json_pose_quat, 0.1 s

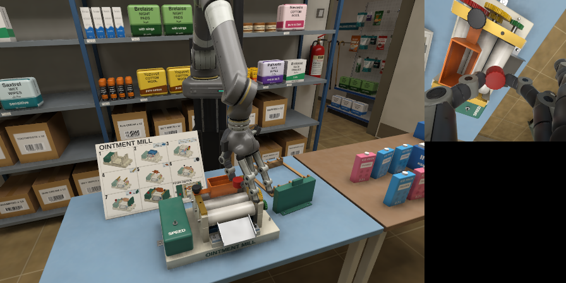R 622 183 237, 0 1 -100, 66 75 1, 27, tips 0 -26 175, 30 99 175, 0 24 178, -30 97 176. Base. Camera 1247 193 664, -89 -13 -43, -13 99 -3
{"arm": {"position": [0.622, 0.183, 0.237], "rotation": [0.002, -0.356, -0.935, -0.004], "gripper": 0.027, "thumb": [0.000, -0.026, 0.175], "index": [0.030, 0.099, 0.175], "middle": [0.000, 0.024, 0.178], "ring": [-0.030, 0.097, 0.176]}, "base": [0.000, 0.000, 0.000]}

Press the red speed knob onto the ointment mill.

{"arm": {"position": [0.648, 0.124, 0.231], "rotation": [0.000, -0.353, -0.936, 0.000], "gripper": 0.012, "thumb": [0.000, -0.007, 0.167], "middle": [0.000, -0.008, 0.164]}}
